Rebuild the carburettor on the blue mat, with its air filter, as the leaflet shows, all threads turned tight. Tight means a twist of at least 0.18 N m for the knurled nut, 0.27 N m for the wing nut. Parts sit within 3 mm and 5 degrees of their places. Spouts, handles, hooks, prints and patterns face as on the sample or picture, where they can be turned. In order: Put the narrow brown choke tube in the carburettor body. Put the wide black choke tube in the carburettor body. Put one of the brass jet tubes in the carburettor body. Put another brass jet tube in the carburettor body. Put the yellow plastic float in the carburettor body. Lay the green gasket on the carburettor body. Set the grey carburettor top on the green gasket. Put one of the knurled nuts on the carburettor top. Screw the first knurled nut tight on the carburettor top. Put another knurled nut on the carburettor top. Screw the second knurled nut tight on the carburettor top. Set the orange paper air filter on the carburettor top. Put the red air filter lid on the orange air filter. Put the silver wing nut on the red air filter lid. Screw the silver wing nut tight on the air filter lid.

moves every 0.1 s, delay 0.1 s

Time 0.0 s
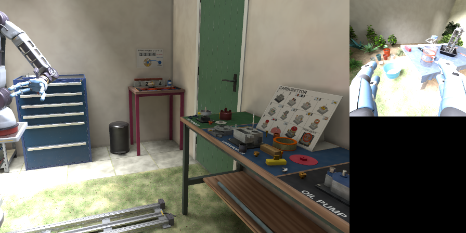C514 R316555571498526404401488499126t518426647i518574647m482574647r482426647e261465618

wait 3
Re505496501
R500501500e509494502
Re512492502
Re513492502
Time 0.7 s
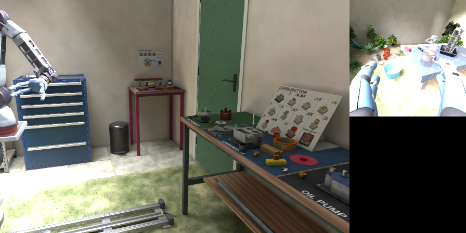C514 R317556571498526404401488499126t518426647i518574647m482574647r482426647e264463619

Re514490503
Re516490503
Re517489503
Re519488504
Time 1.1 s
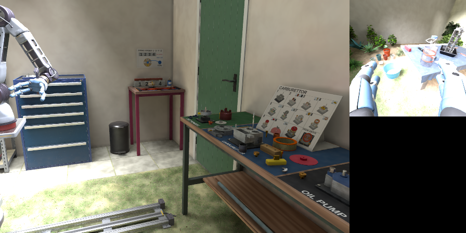C514 R317556571498526404401488499126t518426647i518574647m482574647r482426647e270459620

Re521488504
Re522488504
Re522489505
Re522490504
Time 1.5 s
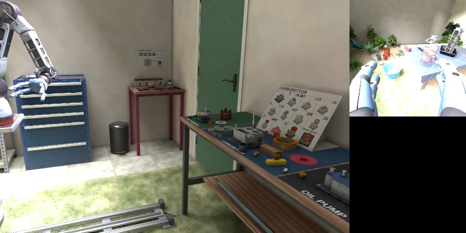C514 R317556571498526403401488499126t518426647i518574647m482574647r482426647e279454622

Re521491504
Re520492504
Re519492504
R500500500e518493504
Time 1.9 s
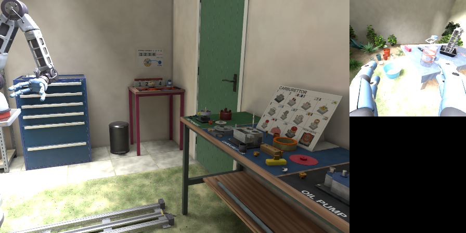C514 R317556571498526403401488499126t518426647i518574647m482574647r482426647e287451624

R499500500e517494504
Re516495503
Re515495503
Re514496503
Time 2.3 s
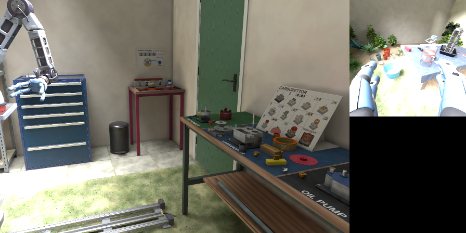C514 R317556571498526403401488499126t518426647i518574647m482574647r482426647e294448626

Re512496502
Re510497502
Re508497502
Re507498501
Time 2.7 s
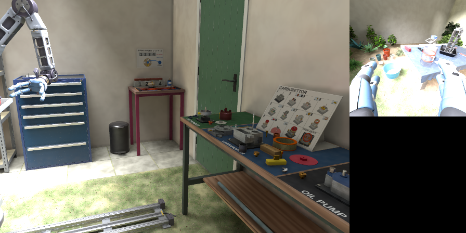C514 R317556571498526403401488499126t518426647i518574647m482574647r482426647e299447627

R499499500e505498501
hold
Re502499500
hold
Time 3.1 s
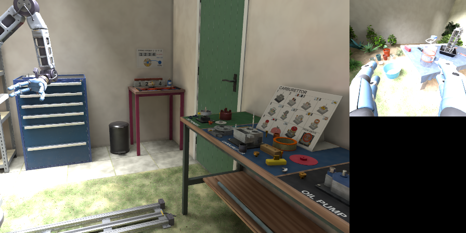C514 R317556571498526404401488499126t518426647i518574647m482574647r482426647e301447627

hold
Re500499500
hold
hold
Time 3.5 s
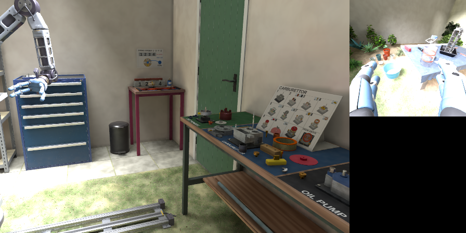C514 R316555571498526404401488499126t518426647i518574647m482574647r482426647e301447627

hold
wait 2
B501500499
B504500497
B508500494
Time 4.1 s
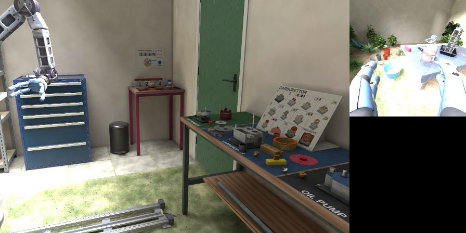C514 R317555571498526404401488499126t518426647i518574647m482574647r482426647e301447627

B513500491
B516500488
B520500486
B523500483
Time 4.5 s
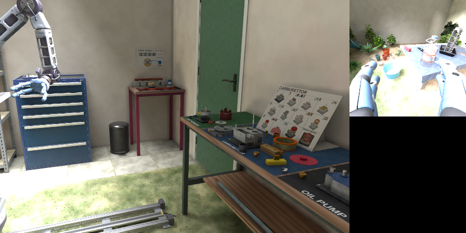C514 R321555569495526404401488502126t518426647i518574647m482574647r482426647e308447625

B527501481
B530502478
B534502476
B538502473
